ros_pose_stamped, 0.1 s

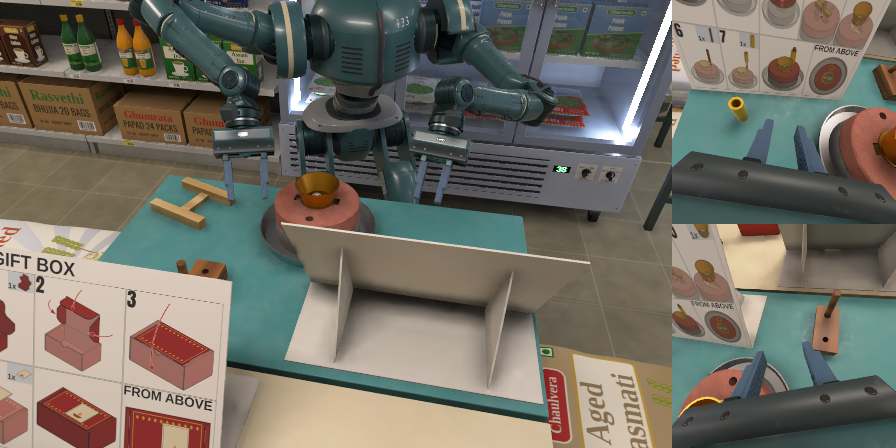R 519 -361 172, 67 -6 -74, -7 -100 2, 51. L 559 -17 144, 58 -40 -71, -56 -83 0, 30. Base. Camera 1326 -375 722, -77 17 -62, 22 98 0
right_pose: {position: {x: 0.5188, y: -0.3609, z: 0.1716}, orientation: {x: 0.933, y: -0.028, z: 0.358, w: 0.022}}
right_gripper: {position: 0.0506}
left_pose: {position: {x: 0.5594, y: -0.0168, z: 0.1436}, orientation: {x: 0.884, y: -0.273, z: 0.363, w: 0.112}}
left_gripper: {position: 0.0302}
base: {forward: 0.0000, left: 0.0000, turn_left: 0.000}

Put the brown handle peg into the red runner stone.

right_pose: {position: {x: 0.5460, y: -0.4043, z: 0.1608}, orientation: {x: 0.932, y: -0.056, z: 0.357, w: 0.033}}
right_gripper: {position: 0.0441}
left_pose: {position: {x: 0.5594, y: -0.0168, z: 0.1435}, orientation: {x: 0.884, y: -0.273, z: 0.362, w: 0.112}}
base: {forward: 0.0000, left: 0.0002, turn_left: 0.000}
